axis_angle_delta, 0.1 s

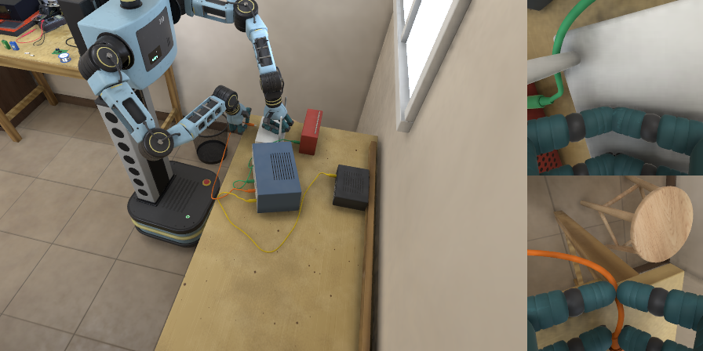R 399 53 12, 13 42 -90, 3 90 43, 0, tips 19 -7 109, 19 9 110, -19 9 110, -19 -10 110. L 557 24 40, 20 -4 -98, -97 11 -20, 0, tips 19 3 107, 19 -6 108, -19 -5 107, -19 4 106. Base. Camera 777 -933 946, -18 62 -77, 95 30 2

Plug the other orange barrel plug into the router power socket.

right position: 0.2 -0.1 0.1; thumb: 0.0 0.2 -0.1; index: 0.0 -0.3 -0.2; middle: 0.0 -0.3 -0.2; ring: 0.0 0.3 -0.2
left position: -0.1 0.1 -0.6; rotation: 0.82 0.50 -0.27 0.4; thumb: 0.0 -1.1 -1.0; index: 0.0 1.9 -1.7; middle: 0.0 1.5 -1.4; ring: 0.0 -1.4 -1.3
base: 0.0 0.0 0.0
